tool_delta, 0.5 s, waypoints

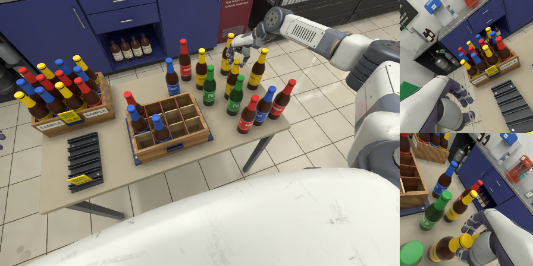R 154 530 638, 0 100 0, -83 0 56, 30, tips 15 25 125, 23 70 125, 6 70 125, -10 40 66, -22 39 59. L -531 433 218, 0 100 0, 51 0 -86, 13, tips 15 -33 125, 24 -61 126, 7 -61 126, -10 -40 66, -21 -39 59. Base. Head -20 61. Camera 745, 0 87 49, 100 0 0

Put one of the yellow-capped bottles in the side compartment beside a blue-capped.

R500500512500500500492t500502499i500491500m501496500r500500499l500500499 L500500500t500499500i500501500m500500500l500500500 B500500500
